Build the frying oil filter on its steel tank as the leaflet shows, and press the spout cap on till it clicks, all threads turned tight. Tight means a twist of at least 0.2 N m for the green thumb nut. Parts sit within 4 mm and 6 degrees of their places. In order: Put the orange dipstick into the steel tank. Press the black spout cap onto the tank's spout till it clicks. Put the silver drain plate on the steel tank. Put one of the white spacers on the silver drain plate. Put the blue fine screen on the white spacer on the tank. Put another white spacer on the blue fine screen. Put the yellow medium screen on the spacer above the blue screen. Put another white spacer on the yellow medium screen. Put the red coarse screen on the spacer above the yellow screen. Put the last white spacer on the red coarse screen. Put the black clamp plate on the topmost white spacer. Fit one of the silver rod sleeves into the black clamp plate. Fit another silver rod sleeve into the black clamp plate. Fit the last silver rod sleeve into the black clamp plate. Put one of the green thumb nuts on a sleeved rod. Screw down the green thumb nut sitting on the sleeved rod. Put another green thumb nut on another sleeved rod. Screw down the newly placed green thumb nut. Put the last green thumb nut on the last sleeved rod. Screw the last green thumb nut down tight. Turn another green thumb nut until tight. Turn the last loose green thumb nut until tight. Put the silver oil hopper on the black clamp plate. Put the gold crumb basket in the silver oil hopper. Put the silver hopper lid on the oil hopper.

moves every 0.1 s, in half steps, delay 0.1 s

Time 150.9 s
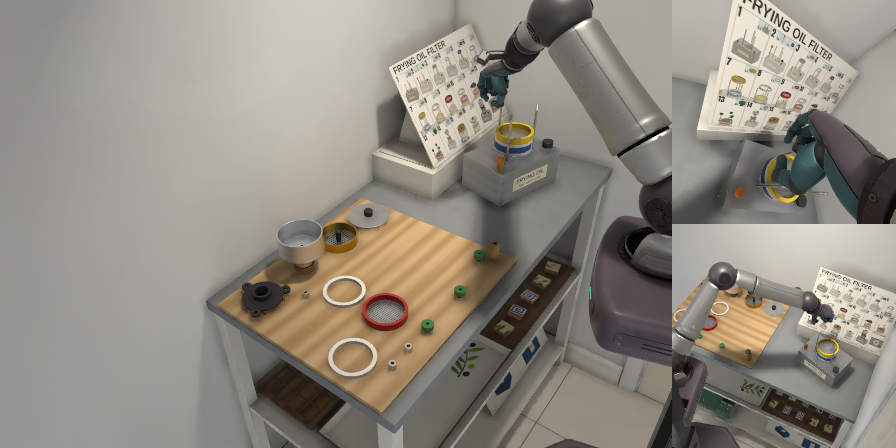C536 R584662589500600500461500592009t518530606i518565608m507543574r490540566l479539560e587572486

R419542416500454500500e504478478
R419542416500454500500e505482484
R419542416500454500500e505486488
R419540418498454502500
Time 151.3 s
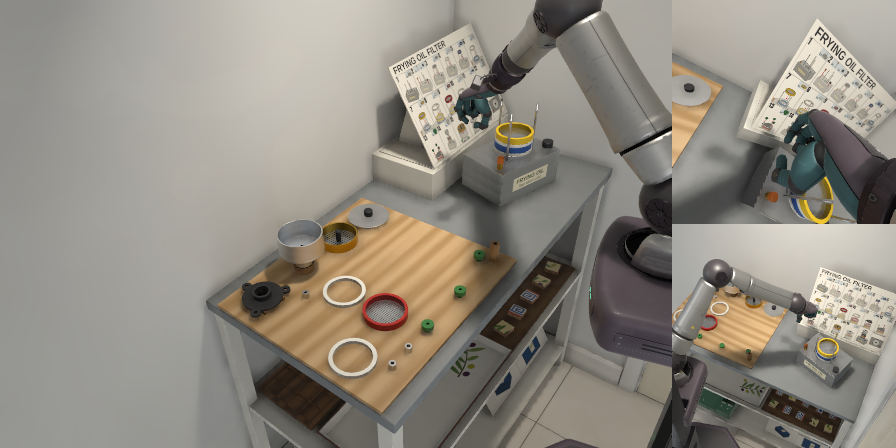C536 R571669577501600500440500580009t518530606i518565608m507543574r490540566l479539560e587569483

R419540418498454502500
R421540418498454500500
R421540416500454500500
R419540416500454500500
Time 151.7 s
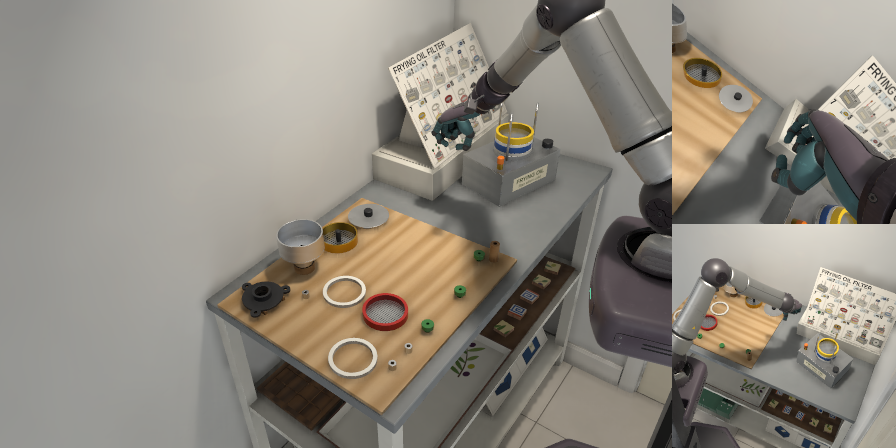C536 R557676563500600500420500560009t518530606i518565608m507543574r490540566l479539560e588568482

R419542416500456502500e482510499
R419542418500456502500
R421542418500454500500
R421542418500454500500
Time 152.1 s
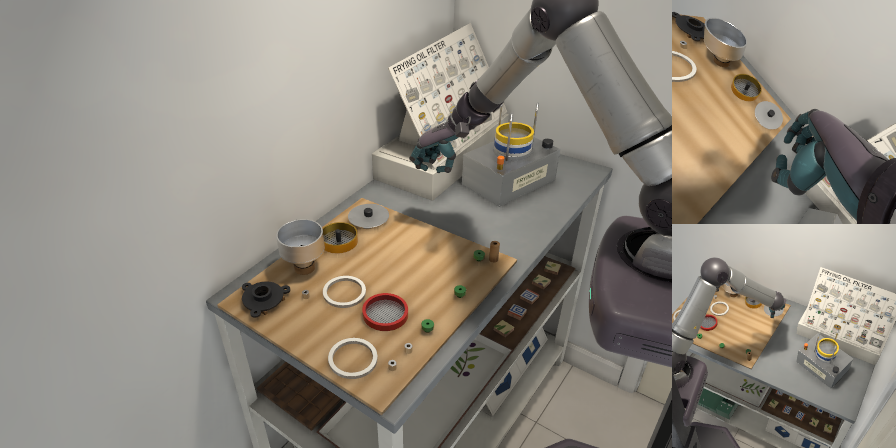C536 R543683549500600500407500537009t518530606i518565608m507543574r490540566l479539560e585569481

R419540418500454500500
R421542418500454500500
R421540418500454500500
R421542416498454500500e458534499
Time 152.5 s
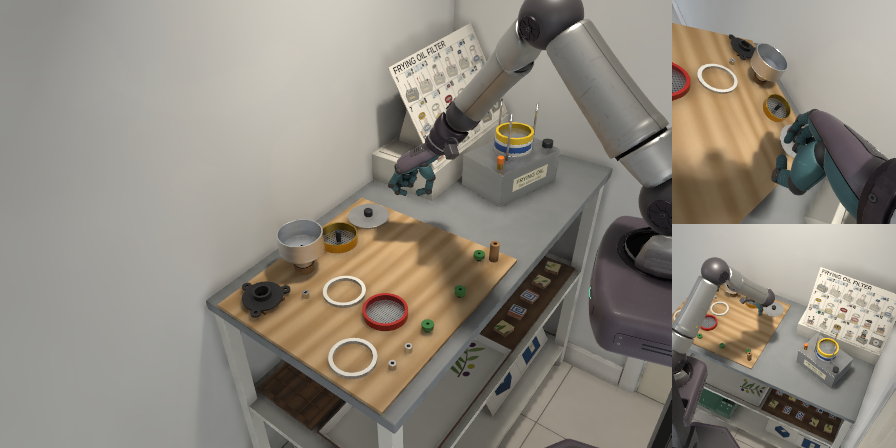C536 R527692533501600500400501506009t518530606i518565608m507543574r490540566l479539560e579574482

R419540418498454502500e454538498
R419542418500456502500
R419542418500456502500
R421542418500454500500
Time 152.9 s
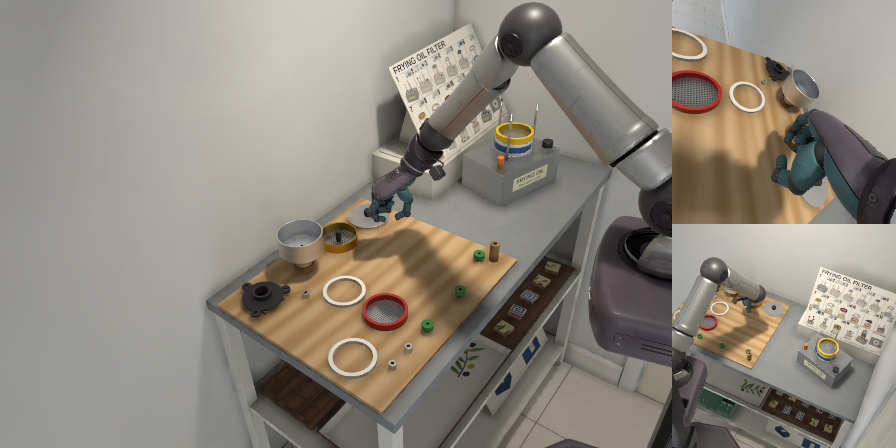C536 R514698521500600500402500483009t518530606i518565608m507543574r490540566l479539560e573578482

R421540418500454500500
R419540418500454500500
R419542416500456500500e440560479
R417544414500458500500e438564473
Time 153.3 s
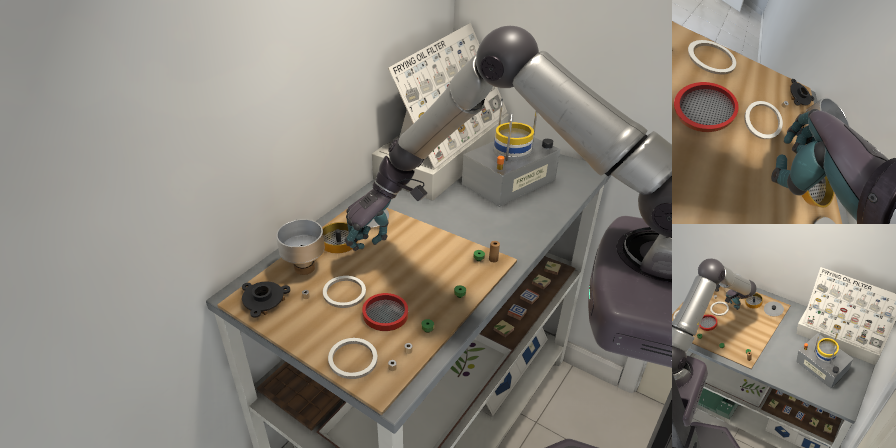C536 R500706507500600500410500456009t518530606i518565608m507543574r490540566l479539560e565587480

R415544410500462502500e439566469
R413546410500470502500e443568466
R419542416500478502500e449564464
R432536429
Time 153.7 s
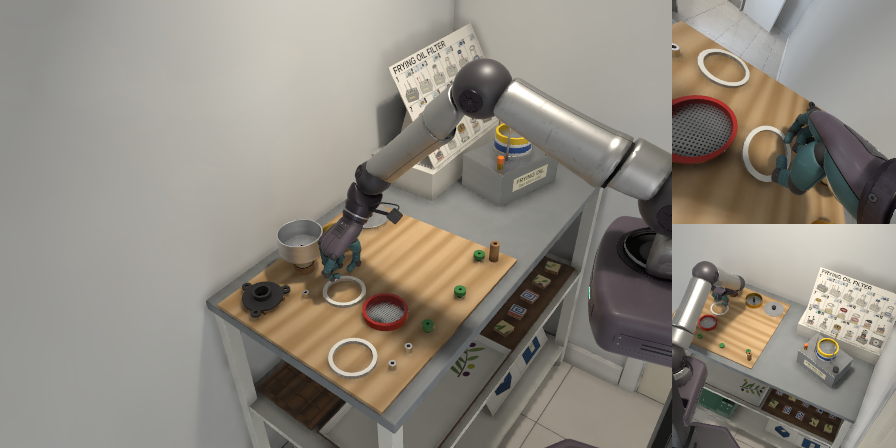C536 R483715490500600500422500437009t518530606i518565608m507543574r490540566l479539560e552600473

R454524449500494500500
R476512474
hold
hold
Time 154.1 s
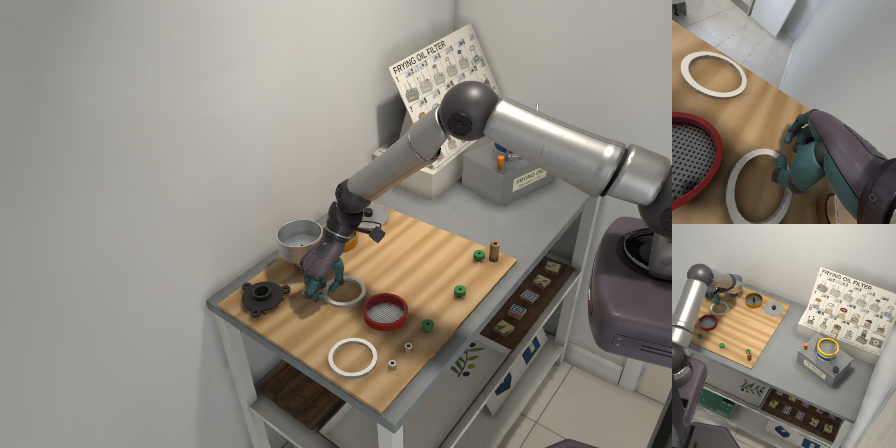C536 R477718484501600500424501435009t518530606i518565608m507543574r490540566l479539560e548604470

hold
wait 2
R504498502
hold
hold
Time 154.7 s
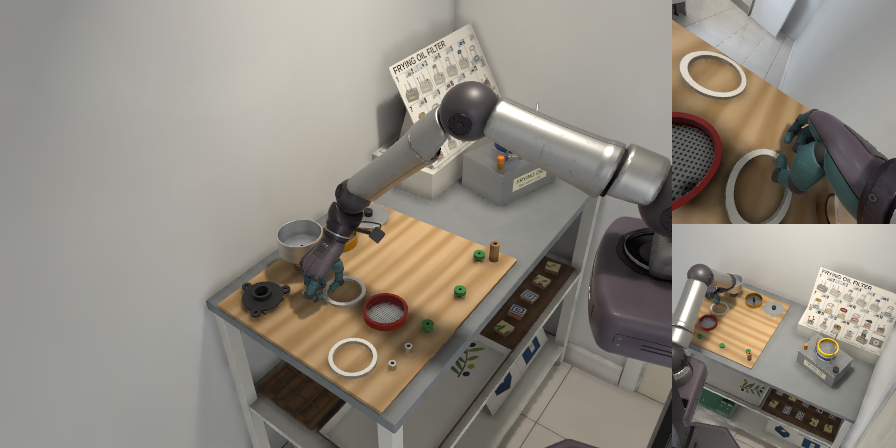C536 R477718484500600500424500435009t518530606i518565608m507543574r490540566l479539560e548605470

R502498502
hold
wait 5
R502514500
R502528500
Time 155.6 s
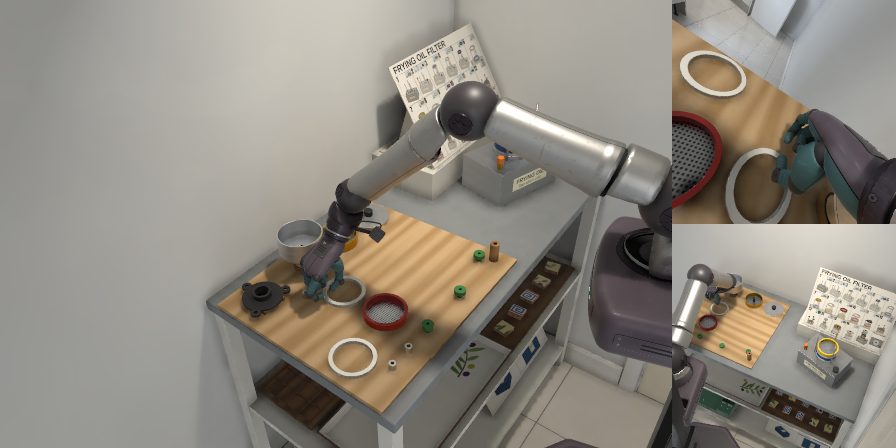C536 R477718485500600500424500435009t518530606i518565608m507543574r490540566l479539560e548605471

R502536500
R502530500
R502522500
R502516500
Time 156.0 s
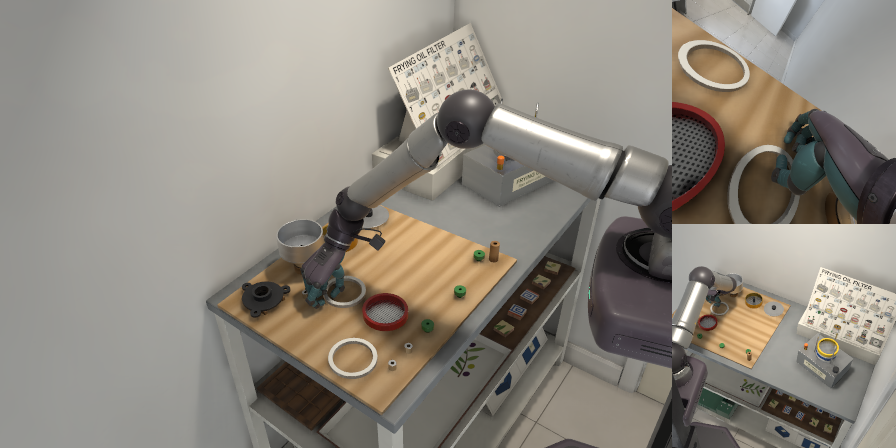C536 R477723485500600500424501435009t518530606i518565608m507543574r490540566l479539560e548609471

hold
hold
R504500500
Rt500505500i500496500
hold
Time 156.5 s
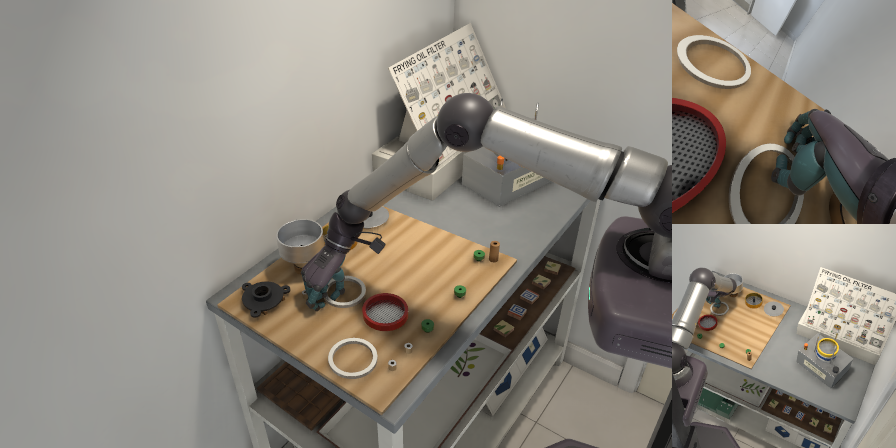C536 R477725485500600500424500435009t518530606i518565607m507543574r490540566l479539560e548611472

Ri500496501
Ri500496501
Rt500501500i501496501
Rt500497500i501495500
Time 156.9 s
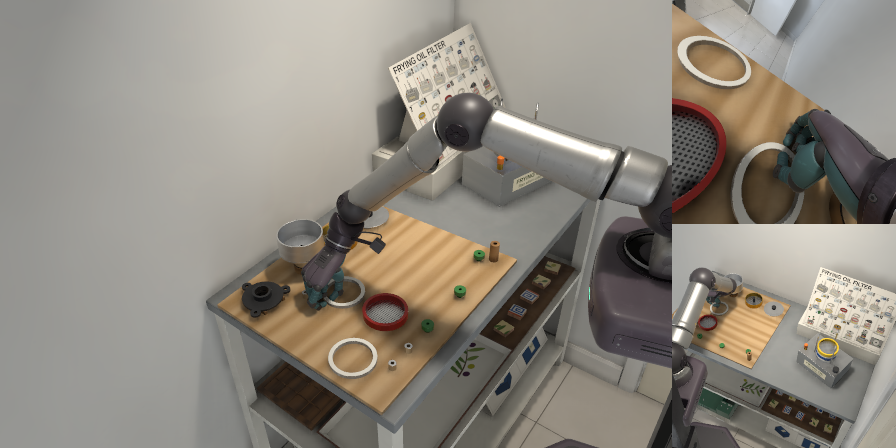C536 R477725484500600500424500435002t518534606i518560608m507543574r490540566l479539560e548610472

Ri501495500
Rt500497500i500495500
Ri500495500
Rt500502499i500499499
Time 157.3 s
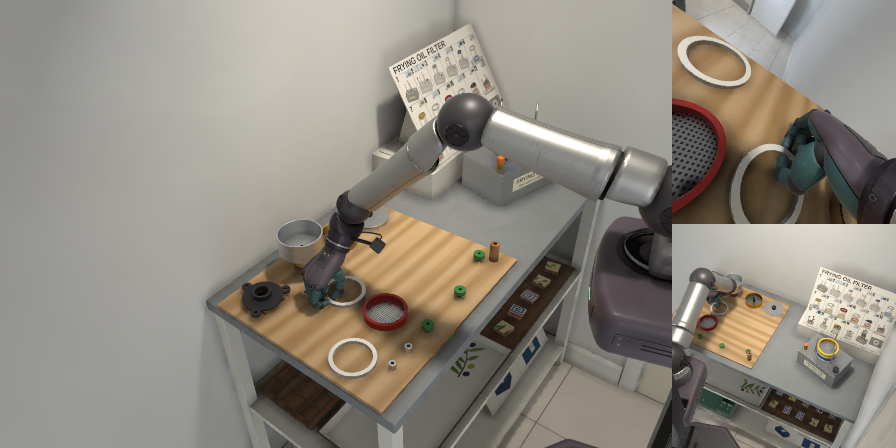C536 R477725484500600500424500435002t517531606i519553608m507543574r490540566l479539560e548610472

Rt500505498i500498498m500500498r500500498l500500498
Rt501507498i501497498m500500497r500500497
R502496500i501496498m500500497r500500497l501500497
R502488500m500500497r500500497
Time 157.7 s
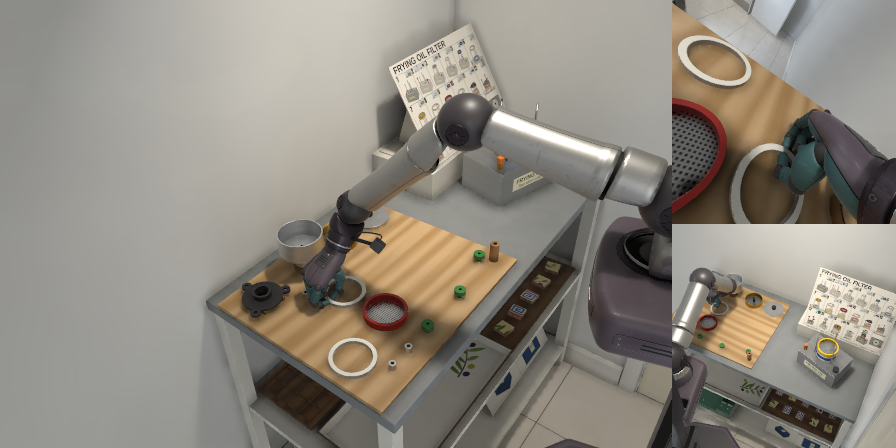C536 R477725485500600500424500435000t518534606i519554607m507543571r490540564l479539558e548611472

R502476500t500505498i501494498m500500497r500500497l501501497
R502462500m500500497r500500497
R502462500m500500497r500500497l500500498
R502474500m500500497r500501497l500500498
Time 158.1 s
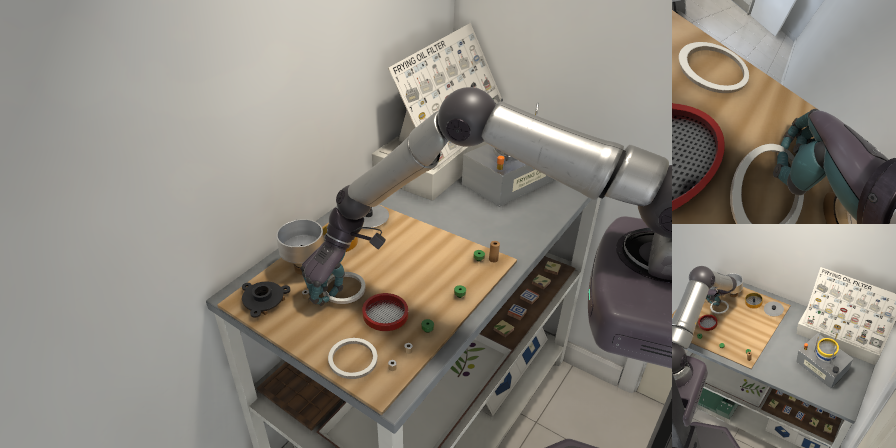C536 R477721485500600500424500435000t518534607i520553608m507543568r490540560l479540554e548608472

hold
Ri500494496m500500497l500501498
Rm500501498r499501498
hold
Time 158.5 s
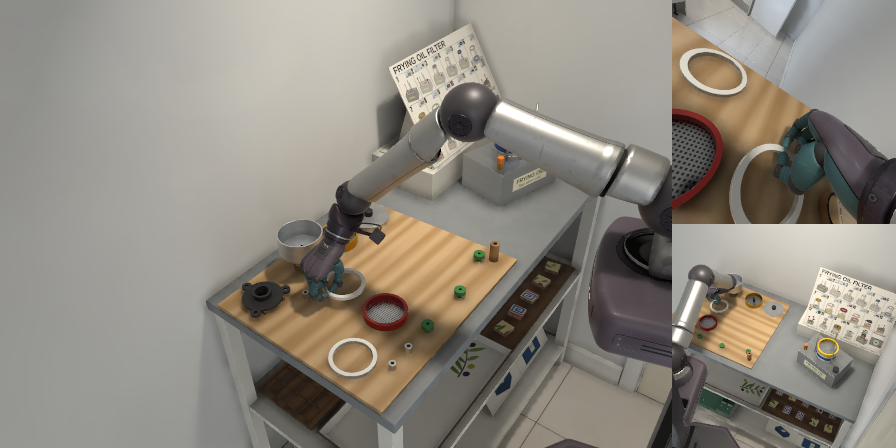C536 R477719485500600500424500435000t518534607i519553608m507544564r490541557l479540552e549606471

R504494502
R517476515i501495497m500501499r500502499l500501499
R535456531500504500500
R556442556500510500500e531444518
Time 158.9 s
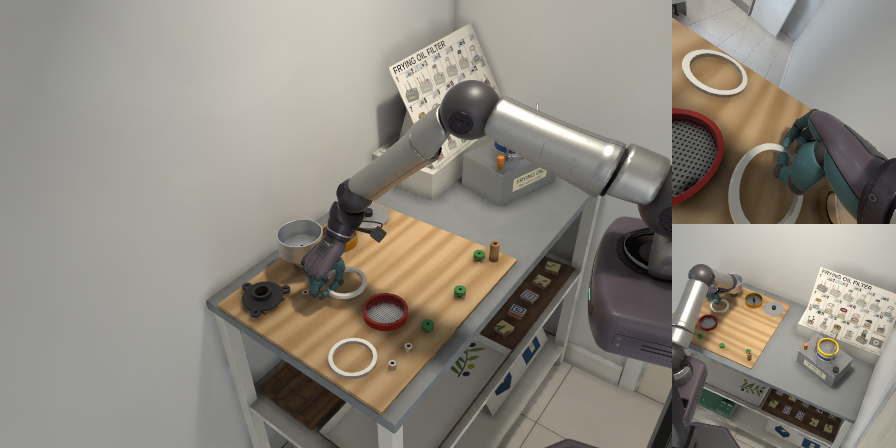C536 R478717486500600500424500435000t518534607i519553608m507545563r490542556l478541551e549605471

R576440572500518500500e542436525
R587444584500526500500e550436530
R589450585500534500500e554438528
R589454585500540500500e554442524
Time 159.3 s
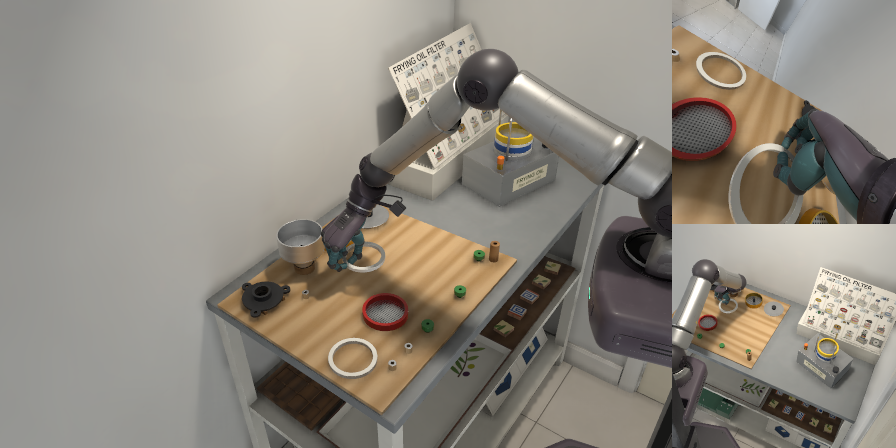C536 R491707498500600500417500444000t518534607i519553608m507545563r490543556l478541551e556594475

R585456582500544500500e552446520
R585458582500546500500e551450516
R584458580500546500500
R584458580500546498500
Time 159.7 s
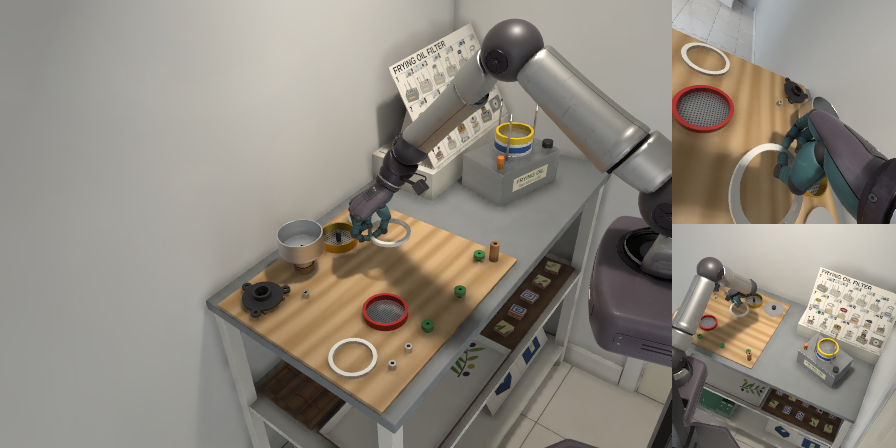C536 R507699514500600500404500471000t518534607i519553608m507545563r490543556l478541551e568581480

R582458578500546498500
R582458578500546500500
R582458580500544500500
R582458580500544500500e536470501
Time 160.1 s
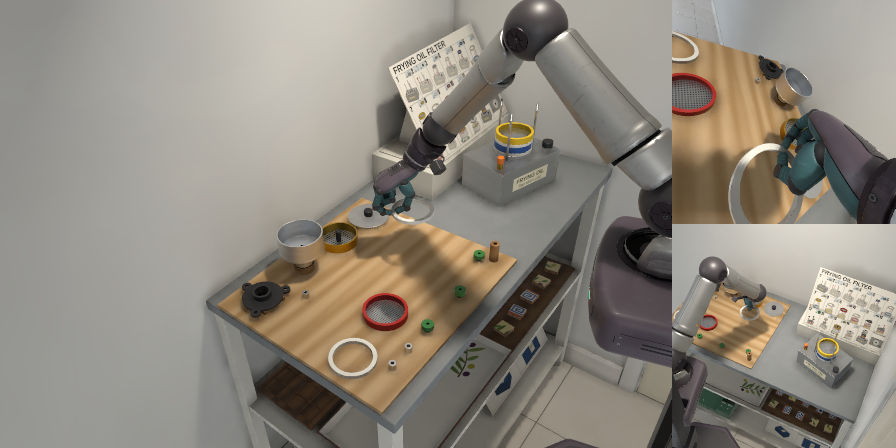C536 R519693526500600500400500495000t518534607i519553608m507545563r490543556l478541551e575576481

R582458580500546500500e530474498
R582458578500546500500
R582458578500546500500
R582458578500546498500
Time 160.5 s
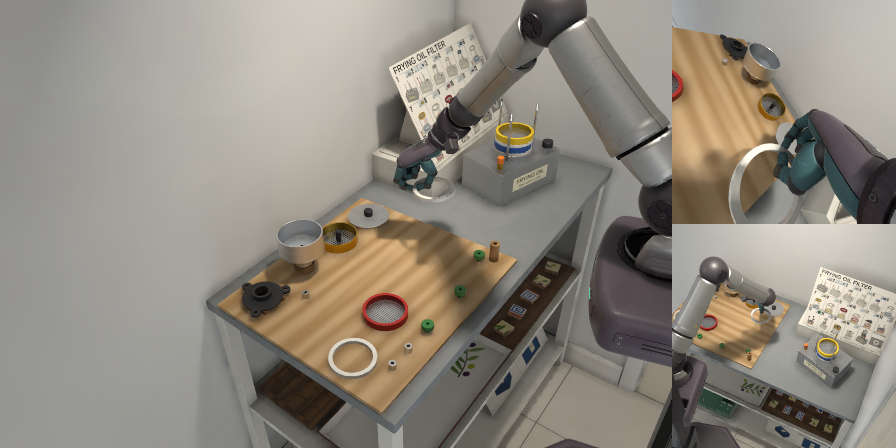C536 R535685542500600500403500525000t518534607i519553608m507545563r490543556l478541551e583570481

R584458580500546498500
R582458580502546500500
R582458578502544500500
R582458578500546500500e506496500
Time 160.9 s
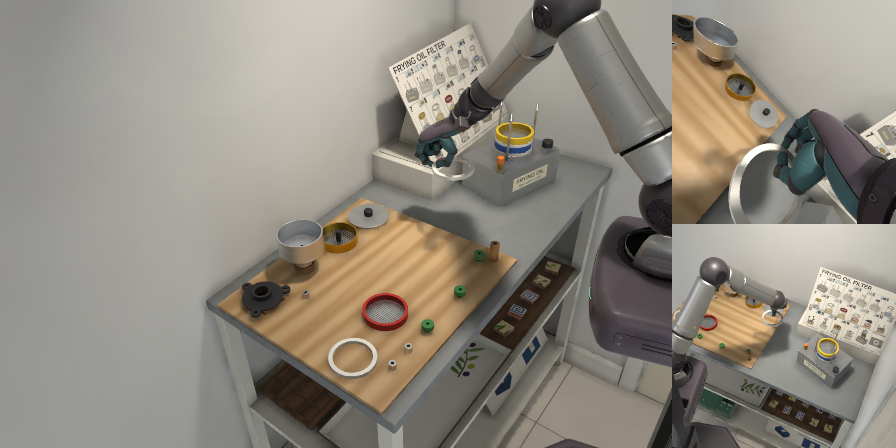C536 R547679554500600500412500548000t518534607i519553608m507545563r490543556l478541551e586568481

R582458578500546500500
R580458578500546500500
R582458578502546498500
R582458578502546498500
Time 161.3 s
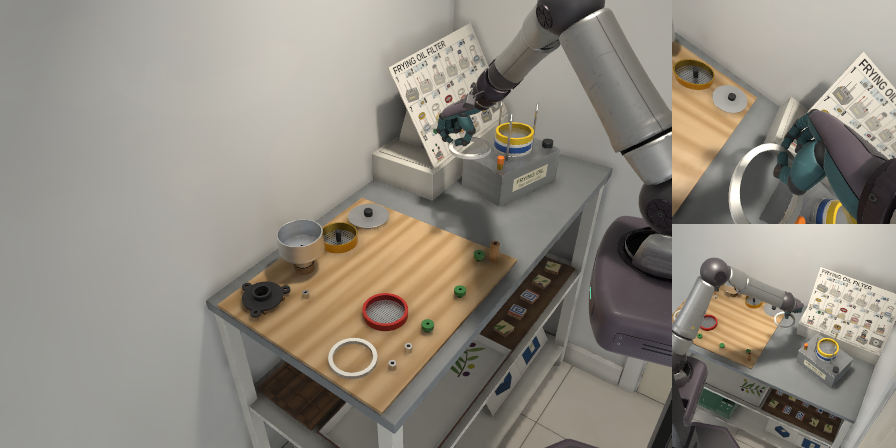C536 R562672568500600500428500570000t518534607i519553608m507545563r490543556l478541551e587567481

R582458578502546500500
R582458578500544500500
R582458578500544500500e483528519
R582458578500546500500
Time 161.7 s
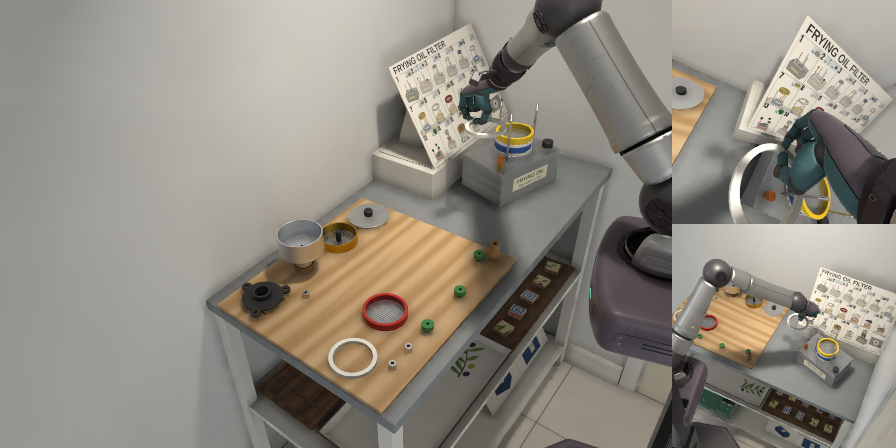C536 R577664583500600500453500588000t518534607i519553608m507545563r490543556l478541551e586570484

R582458578502546500500
R584456580502544500500
R589458583500542498500i501494496
R593468587500536498500
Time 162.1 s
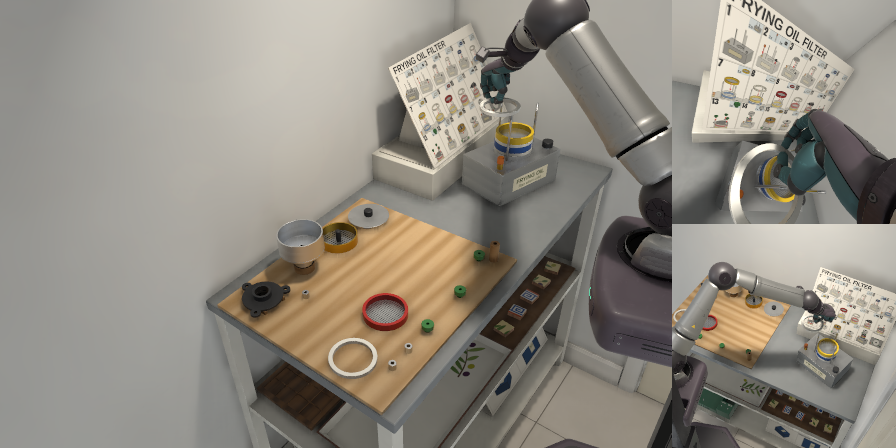C536 R590658596500600500474500597000t518534607i519553608m507545563r490543556l478541551e585575487

R589484587500528500500
R574510569502518500500
R552530546502510500500e523550544
R528528522
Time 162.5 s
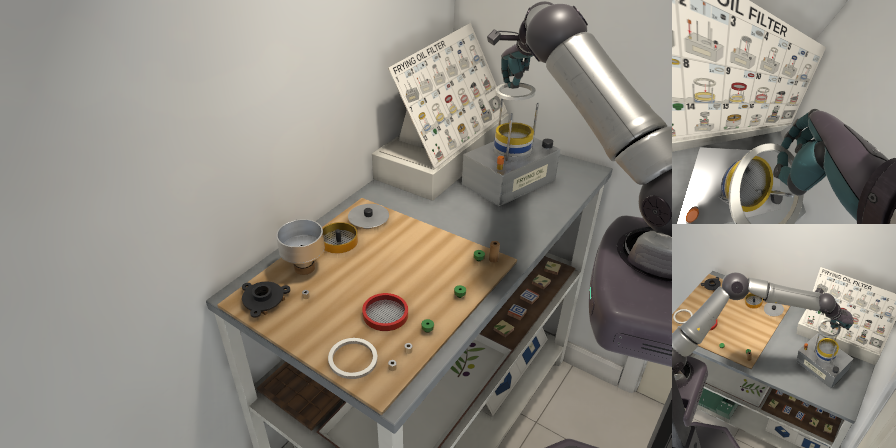C536 R604657610500600499490501600000t518534607i519553608m507545563r490543556l478541551e589585498

R511516507
hold
hold
hold
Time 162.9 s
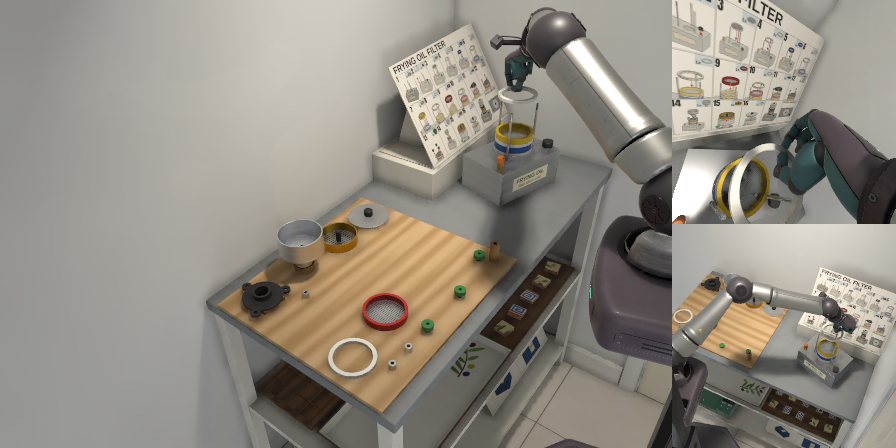C536 R606660612500600500491500600000t518534607i519553608m507545563r490543556l478541551e591589501

hold
hold
R500496494
R499496492
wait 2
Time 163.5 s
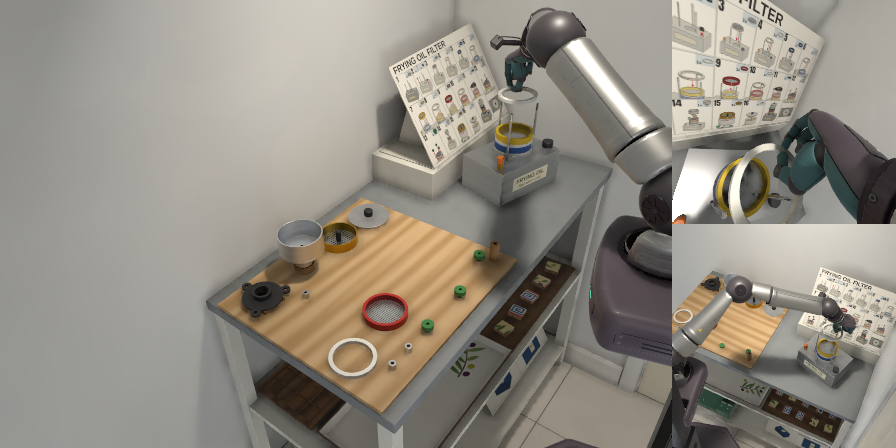C536 R606660611500600500491500600000t518534607i519553608m507545563r490543556l478541551e591588501

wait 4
R504506500
R504516502
R504524502
R502526500
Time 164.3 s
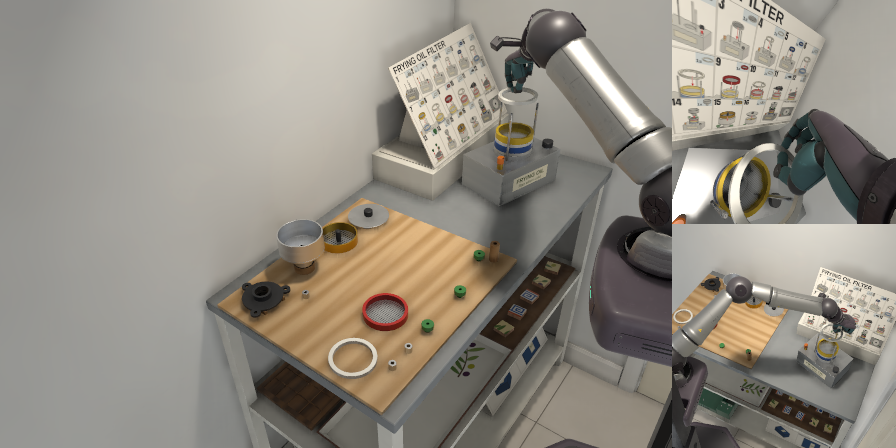C536 R607661612500600500491500600000t518534607i519553608m507545563r490543556l478541551e591589501

R502530498
R502538496
R502558496
R500574496
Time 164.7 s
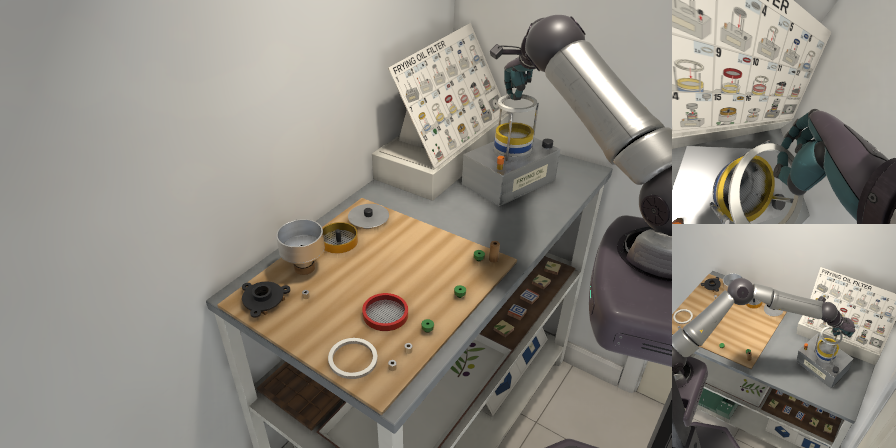C536 R607668612500600500491500600000t518534607i519553608m507545563r490543556l478541551e591592503

R502580496
R502576496e499538518
R502556498
R500538496
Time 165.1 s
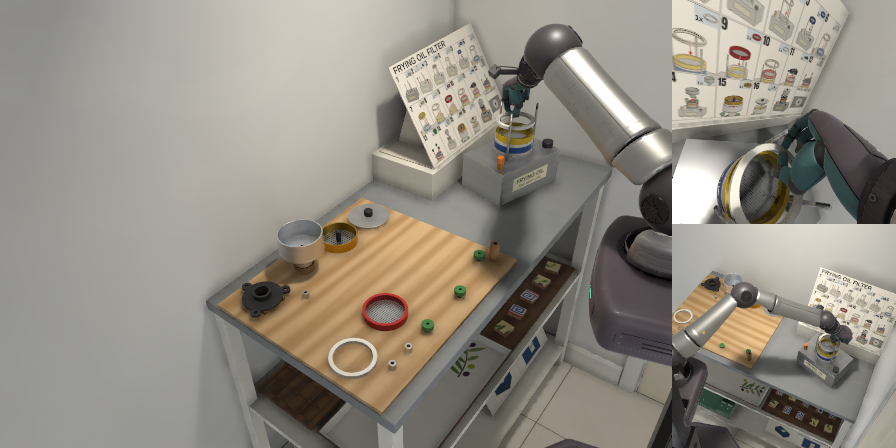C536 R607680612500600500491500600000t518534607i519553608m507545563r490543556l478541551e591596505

R500516498
hold
hold
hold
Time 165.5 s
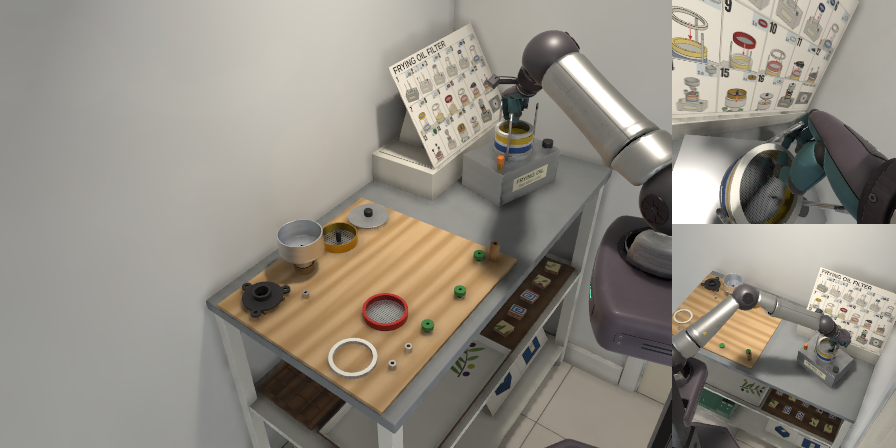C536 R607685612500600500491500600000t518534607i519553608m507545563r490543556l478541551e591599506

R502498496t500504498i501496497
Rt500501499i500498499
Rt500499500i500501500
Rt500496500i500503500
Rt500494500i499505500
Rt500493501i499510500m500499505r500498504l500499504
Rt500499500i499507500m500498507l500499503
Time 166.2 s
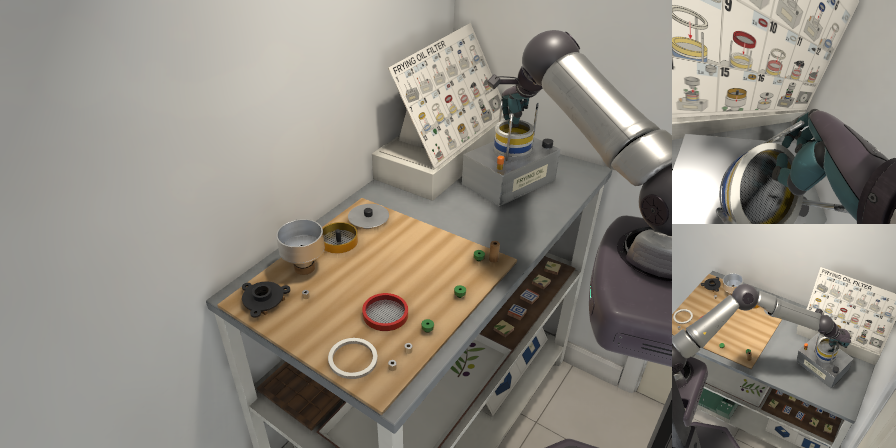C536 R607685612500600500491500600005t518530606i519557608m507545563r490543556l478541551e591598506

Rt500502500m500498507r500498507l501498505
Rm499500506r500500504l500500503
Rm499500504r500500504l500500503
Rm500501503l500500502
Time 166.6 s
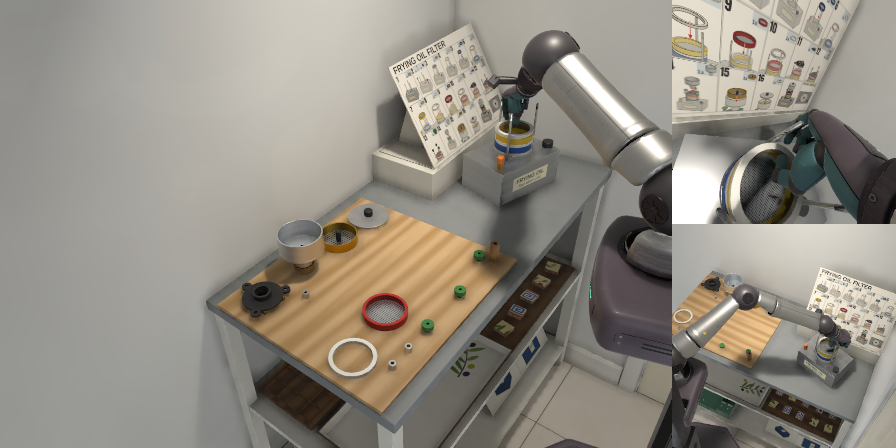C536 R607685612500600500491500600008t518530607i518564608m506543571r490541562l478540556e591598506

Rr500500502
Rr500500502l501500501
Rm500500501l501500501
Rr500499501
R502482498l500499501
R502452498
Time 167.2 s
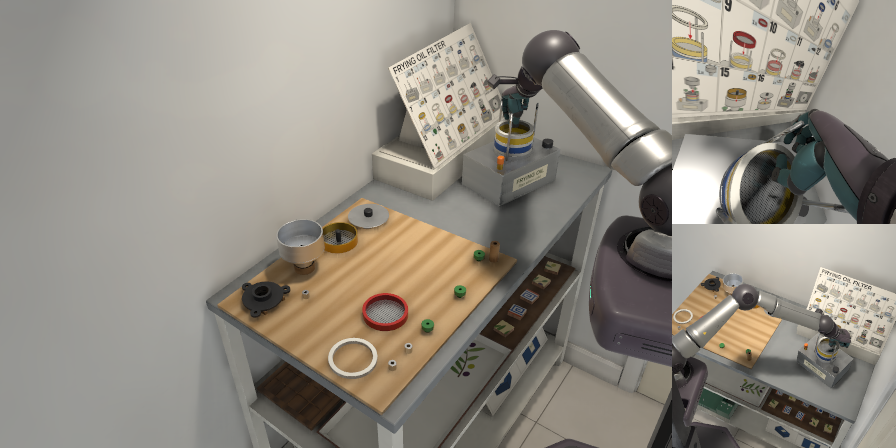C536 R607684612500600500491500600008t518530607i518564608m506544574r490540566l479539559e591598506

R500418498t500499500i500501500
R500390496
R493378488
R482378471e481442459
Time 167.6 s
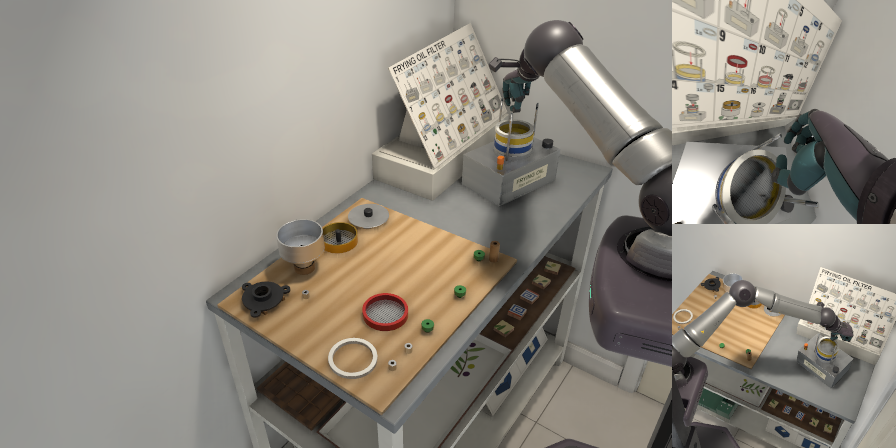C536 R607668612500600500491500600009t518529607i518565608m506544574r490540566l478539559e591591502

R462406447e464438445
R444448422500498500500e448438430
R428490405
R424520398498496500500
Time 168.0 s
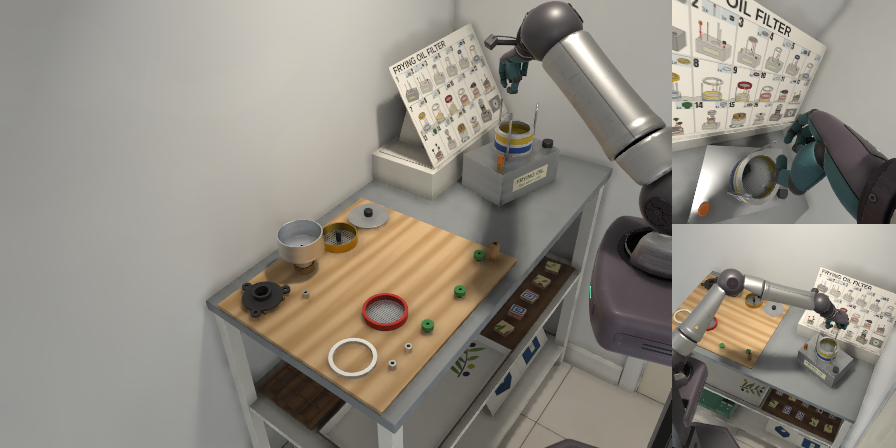C536 R599657603500600501491499600009t518529607i518565608m506544574r490540566l478539559e586582494

R426538397498496500500
R426546397498496500500
R426550397500496500500e463470435
R426550397500496500500
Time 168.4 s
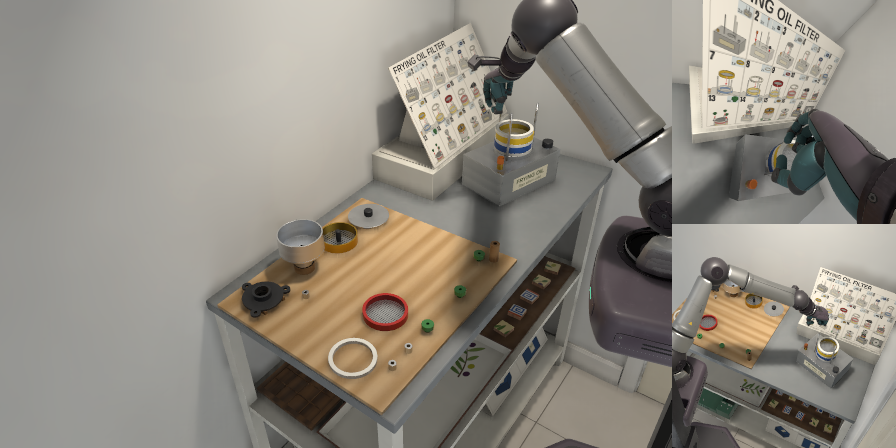C536 R586663586500600500489500599009t518529607i518565608m506544574r490540566l478539559e578574482

R426550399500496500500
R426550399498496500500
R426548401498496500500
R426550399500494500500
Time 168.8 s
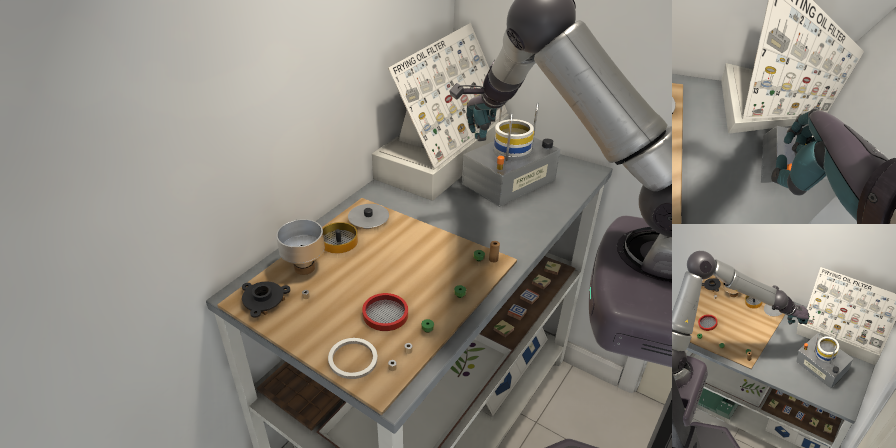C536 R571673567500600500486500599009t518529607i518565608m506544574r490540566l478539559e572569469

R424550400e478490452
R426550399500496500500
R426550399498496500500
R426548401498496500500
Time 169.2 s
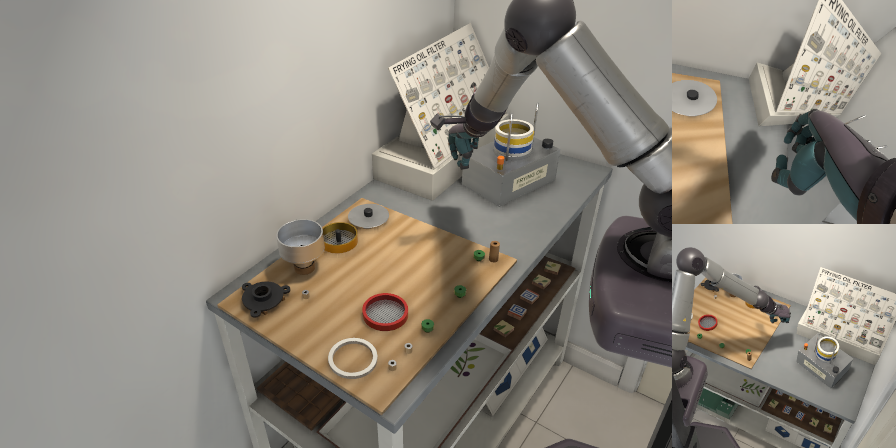C536 R559681552500600500484500599009t518529607i518565608m506544574r490540566l478539559e570567463

R428550401500494500500
R426550401
R428550401500496500500
R426550399500496500500
